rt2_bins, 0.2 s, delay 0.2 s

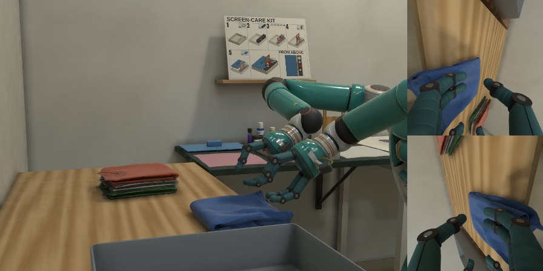R 616 -73 93, 83 8 -55, -56 4 -83, 30, tips 0 -24 145, 12 23 147, -12 23 146. L 617 69 93, 83 -7 -55, 55 4 83, 30, tips 0 24 146, 12 -23 147, -12 -23 147. Base. Camera 1061 978 357, -30 -94 -14, -95 30 0

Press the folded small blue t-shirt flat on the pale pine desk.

0 129 128 115 128 128 128 195 128 128 128 128 128 128 128 128 128 128 128 115 128 128 128 194 128 128 128 128 128 128 128 128 128 128 128 128
